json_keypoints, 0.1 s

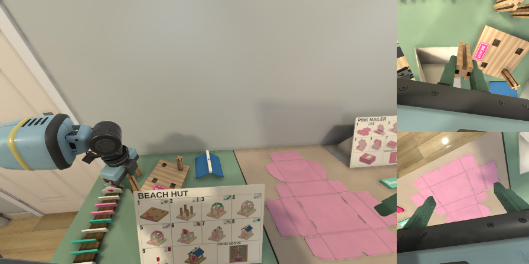R 324 -468 332, 1 -1 -100, 1 100 -1, 110. L 402 276 224, -1 0 -100, 99 -10 -1, 25. Base. Head 5 38. Camera 157 8 663, 79 7 -62, 9 -100 0
{"right": {"points": [323.1, -467.2, 452.3, 323.4, -533.1, 332.8, 324.4, -403.1, 331.8]}, "left": {"points": [403.6, 276.3, 344.2, 424.5, 274.0, 224.0, 380.1, 278.7, 224.5]}, "base": [0.0, 0.0, 0.000], "head": [0.088, 0.663]}

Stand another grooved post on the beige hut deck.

{"right": {"points": [322.9, -467.4, 452.7, 323.3, -533.2, 333.1, 324.3, -403.2, 332.3]}, "left": {"points": [447.8, 251.2, 345.2, 457.9, 249.1, 225.2, 437.4, 251.6, 225.2]}}
